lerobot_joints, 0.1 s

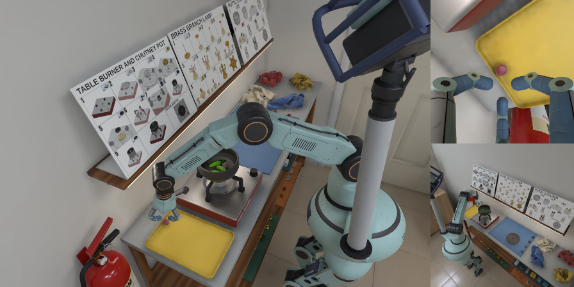R joints -31 52 69 -13 45 -81, 574 325 885, 19 0 -98, -49 86 -10, 31, tips 0 -23 133, 20 12 132, -20 12 132. Torso joints 292. Base. Camera 23 810 1791, 40 -67 -62, -88 -47 -7
{"j1.pos": -30.9, "j2.pos": 51.8, "j3.pos": 69.2, "j4.pos": -13.2, "j5.pos": 44.5, "j6.pos": -81.0, "grip.pos": 22, "thumb_x.pos": 0.0, "thumb_y.pos": -23.4, "thumb_z.pos": 132.5, "index_x.pos": 20.1, "index_y.pos": 11.7, "index_z.pos": 132.3, "middle_x.pos": -20.0, "middle_y.pos": 12.0, "middle_z.pos": 132.5, "t1.pos": 292.3, "forward.pos": 0.0, "left.pos": 0.0, "turn_left.pos": 0.0}

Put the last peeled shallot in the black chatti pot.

{"j1.pos": -29.6, "j2.pos": 55.2, "j3.pos": 64.7, "j4.pos": -9.9, "j5.pos": 47.8, "j6.pos": -84.7, "grip.pos": 22, "thumb_x.pos": 0.0, "thumb_y.pos": -23.4, "thumb_z.pos": 132.0, "index_x.pos": 19.5, "index_y.pos": 11.1, "index_z.pos": 132.3, "middle_x.pos": -20.1, "middle_y.pos": 12.1, "middle_z.pos": 132.4, "t1.pos": 292.3, "forward.pos": 0.0, "left.pos": 0.0, "turn_left.pos": 0.0}
